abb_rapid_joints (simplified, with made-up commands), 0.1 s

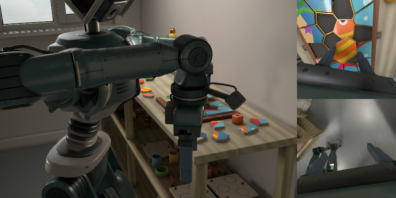R joints -9 109 20 113 -68 92 -152, 357 -394 260, 0 0 -100, 0 -100 0, 110. L joints 116 101 -118 99 -95 87 -84, 319 561 98, 1 0 -100, 99 13 1, 61. Torso joints 433. Base. Camera 411 -993 597, -20 92 -33, 98 20 -3
T_ROB_R: MoveAbsJ [-8.8,109.0,20.4,113.1,-68.4,92.4,-151.5], v10, fine, tool0;
T_ROB_R: g_MoveTo 110.0;
T_ROB_L: MoveAbsJ [115.9,100.9,-118.2,98.7,-95.0,87.3,-83.7], v10, fine, tool0;
T_ROB_L: g_MoveTo 61.2;
Set_torso [432.9];
Set_base [0.0,0.0,0.0];

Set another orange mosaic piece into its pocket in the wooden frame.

T_ROB_L: MoveAbsJ [113.2,97.5,-122.0,97.9,-93.8,80.6,-93.5], v200, fine, tool0;
T_ROB_L: g_MoveTo 57.9;
